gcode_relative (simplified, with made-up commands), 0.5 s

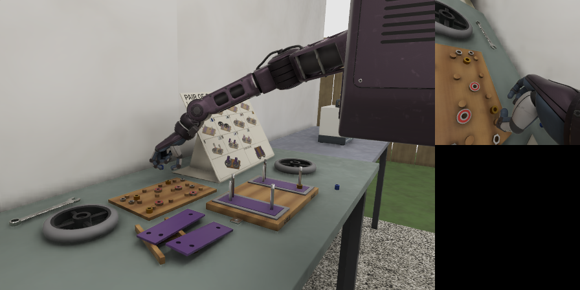R 640 -163 49, 0 0 -100, 85 52 0, 13, tips 14 22 91, 14 58 92, 5 36 62, -8 34 56, -18 33 50. Base. Camera 28 445 307, 57 -80 -21, -81 -58 1

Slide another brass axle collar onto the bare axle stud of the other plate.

G91 G1 X-1.0 Y-0.1 Z-9.3 A0.0 B0.0 C0.0 S12.6
